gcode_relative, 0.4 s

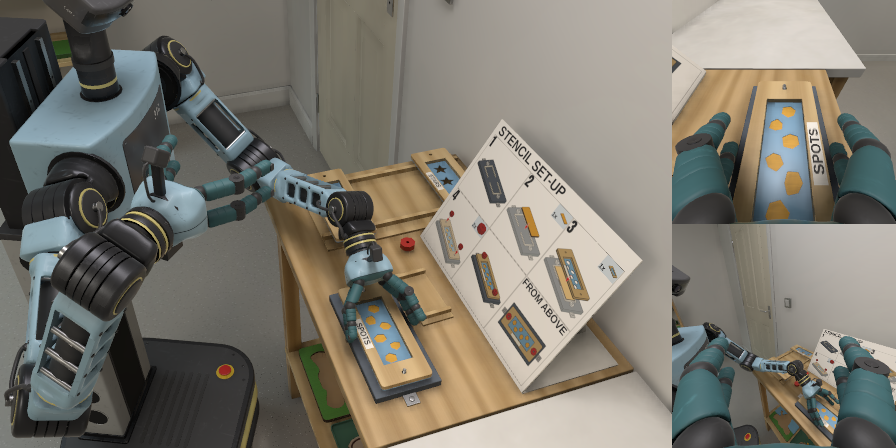R 334 -307 471, 28 96 -7, 96 -28 -2, 112, tips 19 -66 131, 19 66 131, -19 66 131, -19 -66 131. L 551 -163 49, 35 -76 -55, -91 -42 -1, 112, tips 19 64 131, 19 -64 131, -19 -61 132, -19 61 132. Base. Camera 552 -961 952, -8 76 -65, 99 11 0

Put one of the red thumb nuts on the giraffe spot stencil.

T2 G91 G1 X0.4 Y3.1 Z12.1 A0.5 B0.6 C0.0 S91.8
T2 M100 (thumb) 0.0 -11.4 0.0
T2 M100 (index) 0.0 11.4 -0.1
T2 M100 (middle) 0.0 10.1 -0.5
T2 M100 (ring) 0.0 -10.4 -0.2
